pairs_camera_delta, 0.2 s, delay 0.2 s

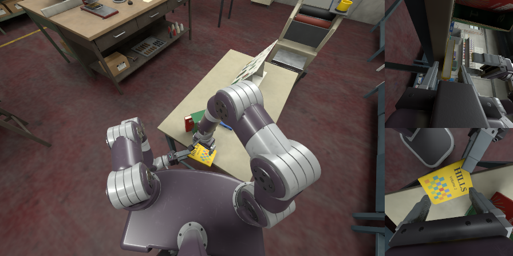R 58 107 793, 0 51 86, -80 -52 31, 94. L -21 152 852, 95 -27 17, 0 -51 -86, 50. Base. Camera 1625, 0 -51 -86

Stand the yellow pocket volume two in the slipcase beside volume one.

R: position x=+0 y=+1 z=+0 | L: position x=+1 y=+0 z=+0 rotation rx=+0.4 ry=+0.0 rz=+0.0 grip=-43 | base forward=+0 left=+0 turn_left=+0.0
